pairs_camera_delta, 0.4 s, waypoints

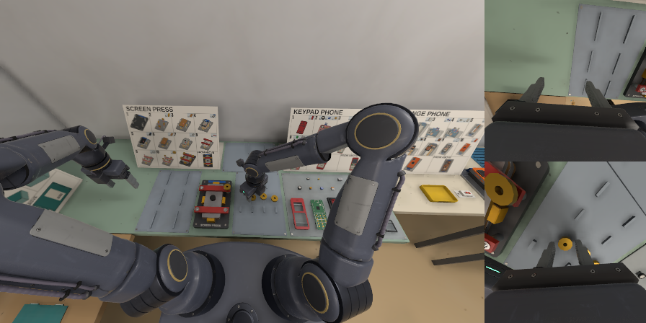R 46 147 695, 0 62 78, 73 -54 43, 40. L -442 85 599, 0 62 78, 100 3 -2, 82. Base. Camera 665, 0 -62 -79

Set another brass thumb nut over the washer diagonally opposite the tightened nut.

R: position x=+1 y=+8 z=+10 rotation rx=+0.4 ry=+0.0 rz=+0.0 | L: position x=+0 y=+0 z=+0 | base forward=+0 left=+0 turn_left=+0.0
